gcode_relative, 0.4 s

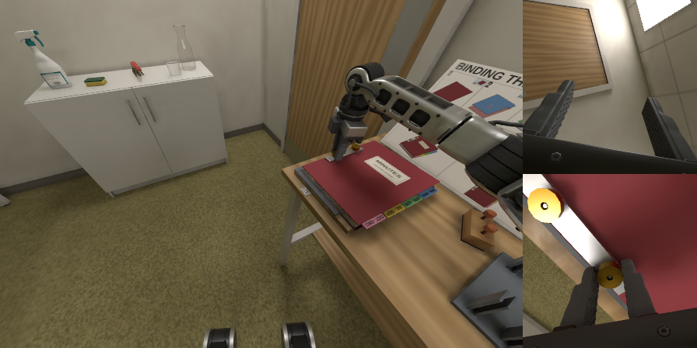R 547 -260 63, 0 0 -100, -100 4 0, 25. L 353 383 389, 65 -43 62, -58 25 78, 70. Base. Camera 121 -5 413, 71 -4 -71, -6 -100 0

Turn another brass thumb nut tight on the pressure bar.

T1 G91 G1 X0.0 Y-0.1 Z-0.3 A-0.1 B0.3 C-17.3 S0.0
